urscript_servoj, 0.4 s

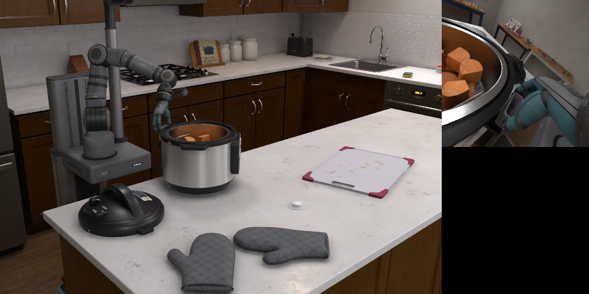R joints 29 -23 69 120 -19 71 121, 340 150 194, 23 7 -97, 30 -95 1, 45, tips 13 8 105, 18 65 105, 3 66 105. Torso joints 597. Base. Camera 1874 -872 753, -72 62 -33, 65 76 0
servoj([0.5143, -0.3981, 1.2056, 2.1003, -0.3372, 1.2412, 2.1198])
rq_move(112)
set_thumb([0.013, 0.008, 0.105])
set_index([0.018, 0.065, 0.105])
set_middle([0.003, 0.066, 0.105])
set_torso([0.597])
set_base([0.000, 0.000, 0.0000])

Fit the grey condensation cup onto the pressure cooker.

servoj([0.5836, -0.3633, 1.2894, 2.0982, -0.3616, 1.2233, 2.1668])
rq_move(158)
set_thumb([0.014, 0.023, 0.104])
set_index([0.017, 0.056, 0.104])
set_middle([0.003, 0.061, 0.104])
set_base([0.000, 0.000, 0.0001])
